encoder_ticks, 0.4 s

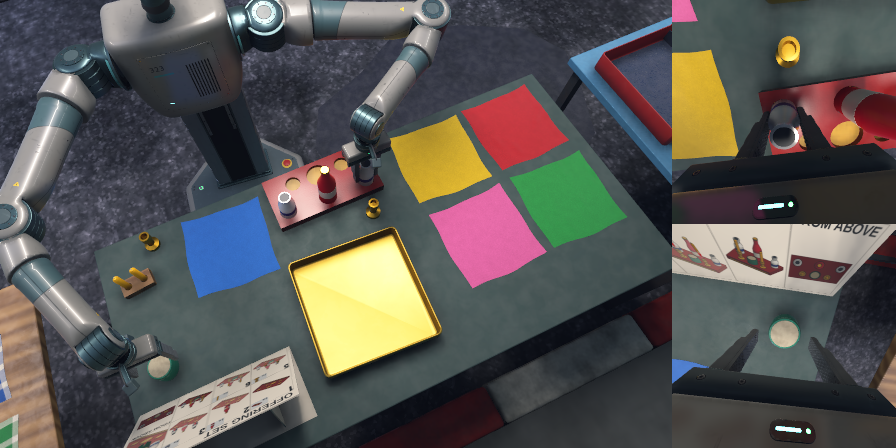R joints 93 29 -103 60 -82 80 -157, 771 -281 89, 0 0 -100, 12 -99 0, 94. L joints 73 80 -84 133 80 -84 60, 405 408 60, 0 0 -100, 12 -99 0, 49. Torso joints 675. Base. Camera 1056 170 1274, -39 8 -92, 30 95 -4
3102,2378,871,2725,1118,2959,260,94,2877,2956,1092,3556,2961,1096,2728,49,675,0,0,2048

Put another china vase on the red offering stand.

3102,2378,871,2725,1118,2959,260,94,2869,2955,1088,3554,2951,1104,2729,44,675,0,0,2048
